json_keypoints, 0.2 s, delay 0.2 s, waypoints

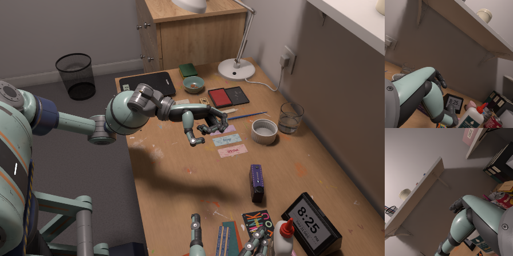R 495 -249 299, 55 83 1, 83 -55 10, 96, tips 15 -12 123, 21 106 124, 4 106 125, -13 107 122. L 564 14 243, 28 -89 -37, -96 -25 -12, 28, tips 16 -17 107, 16 -76 107, 6 -44 74, -10 -40 66. Camera 358 -503 807, 20 70 -69, 96 -28 0
{"right": {"points": [428.4, -349.1, 298.3, 447.0, -217.2, 293.2, 543.0, -281.3, 304.6], "thumb": [14.9, -12.0, 123.1], "index": [21.1, 105.6, 124.2], "middle": [3.9, 106.3, 125.3], "ring": [-12.6, 106.7, 121.6]}, "left": {"points": [530.5, 120.1, 287.8, 540.9, 7.9, 240.2, 586.7, 19.8, 246.1], "thumb": [16.3, -17.2, 106.5], "index": [16.1, -76.2, 107.3], "middle": [6.3, -43.6, 74.3], "ring": [-10.0, -39.8, 66.3]}}

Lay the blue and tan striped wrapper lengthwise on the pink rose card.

{"right": {"points": [428.2, -349.4, 298.3, 446.8, -217.5, 293.4, 542.8, -281.6, 304.8]}, "left": {"points": [554.7, 57.6, 234.3, 538.8, -42.4, 165.8, 585.5, -42.3, 170.9], "thumb": [16.5, -17.7, 106.2], "index": [16.0, -75.6, 107.1], "middle": [6.5, -43.7, 74.9], "ring": [-10.1, -39.6, 65.9]}}
